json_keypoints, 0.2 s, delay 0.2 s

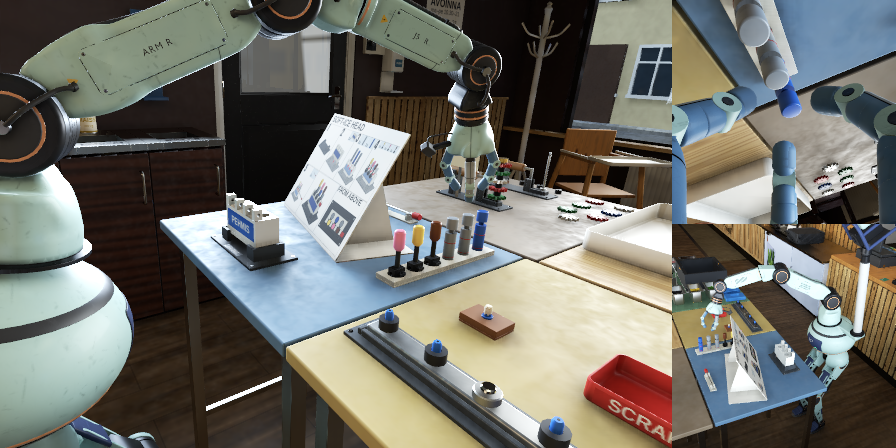R 684 -220 164, 34 8 -94, 78 54 33, 42, tips 0 -29 147, 25 14 147, -25 14 146. Base. Camera -114 -675 378, 65 69 -33, 74 -67 4
{"arm": {"points": [643.2, -230.3, 276.0, 659.8, -237.1, 153.3, 707.9, -203.7, 173.7], "thumb": [0.0, -29.2, 146.6], "index": [25.1, 14.3, 146.8], "middle": [-24.9, 14.5, 146.3]}, "base": [0.0, 0.0, 0.000]}

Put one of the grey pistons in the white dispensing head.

{"arm": {"points": [657.4, -227.5, 246.3, 675.5, -234.0, 123.8, 723.5, -200.3, 145.0], "thumb": [0.0, -28.7, 146.7], "index": [25.4, 14.4, 146.5], "middle": [-25.3, 14.1, 146.3]}}
